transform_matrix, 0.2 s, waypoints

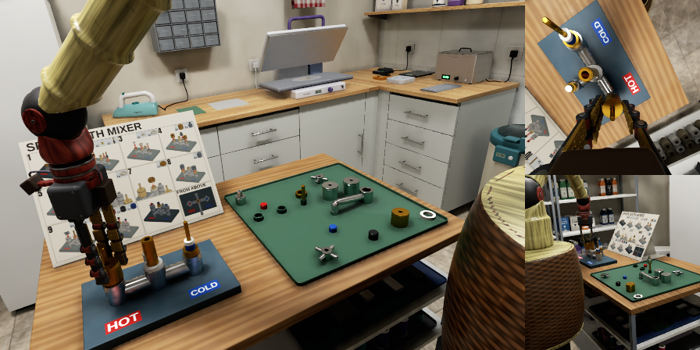R 551 537 105, 0 0 -100, -83 56 0, 39. Base. Camera -19 533 486, 78 -46 -42, -54 -84 -7
matrix: -0.559 -0.829 -0.002 0.551 -0.829 0.559 0.002 0.537 0.000 0.003 -1.000 0.105; gripper: 0.039
base: 0.000 0.000 0.000

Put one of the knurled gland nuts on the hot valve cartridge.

matrix: -0.554 -0.833 -0.003 0.552 -0.833 0.554 0.001 0.537 0.000 0.003 -1.000 0.105; gripper: 0.048
